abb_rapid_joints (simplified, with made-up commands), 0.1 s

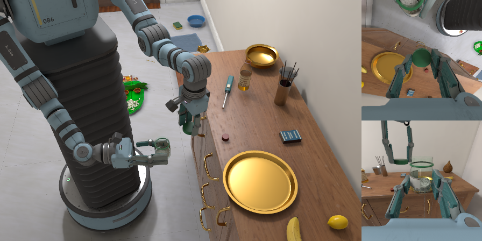R joints 35 -12 35 95 -54 65, 549 93 207, 48 88 0, 88 -48 0, 46. L joints 64 0 45 1 -112 90, 535 205 247, -7 -2 -100, -100 0 7, 43. Torso joints 465. Camera 1111 -182 1022, -58 35 -74, 52 85 0
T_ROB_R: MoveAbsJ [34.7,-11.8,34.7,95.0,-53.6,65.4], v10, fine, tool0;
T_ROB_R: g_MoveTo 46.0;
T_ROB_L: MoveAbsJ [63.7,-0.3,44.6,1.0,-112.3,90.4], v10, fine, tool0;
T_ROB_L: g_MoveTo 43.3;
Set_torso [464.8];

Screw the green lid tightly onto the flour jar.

T_ROB_R: MoveAbsJ [34.6,-11.8,34.9,94.8,-53.6,65.6], v10, fine, tool0;
T_ROB_R: g_MoveTo 40.2;
T_ROB_L: MoveAbsJ [69.5,-5.2,40.5,-0.9,-112.6,92.3], v300, fine, tool0;
T_ROB_L: g_MoveTo 33.7;
